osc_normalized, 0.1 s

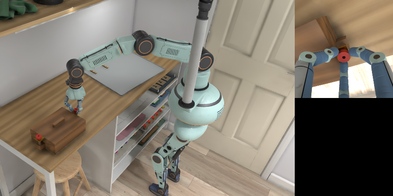R 396 559 98, 0 0 -100, -76 -64 0, 24, tips 0 -20 146, 17 10 147, -18 10 147. Base. Camera -453 1408 1115, 37 -71 -60, -83 -54 13

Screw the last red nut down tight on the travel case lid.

[0.000, 0.000, 0.000, 0.005, 0.013, -0.053, 0.90, 0.000, 0.007, 0.000, 0.020, 0.007, 0.003, 0.000, 0.000, 0.000, 0.000, 0.000, 0.000]
